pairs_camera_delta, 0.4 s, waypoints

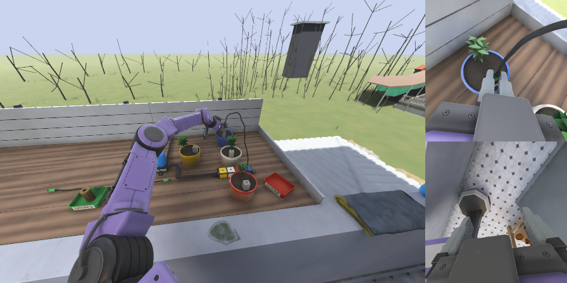R 553 201 8, 0 84 54, 75 36 -56, 94. L 65 -73 879, 56 26 79, 68 40 -61, 12. Base. Head 41 33. Camera 547, 0 -84 -54

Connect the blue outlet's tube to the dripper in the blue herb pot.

R: position x=+0 y=+1 z=-1 | L: position x=-8 y=+2 z=-8 rotation rx=+0.5 ry=+0.1 rz=+0.1 grip=+12 | base forward=+0 left=+0 turn_left=+0.0 | head pan=-0.2 tilt=+0.0
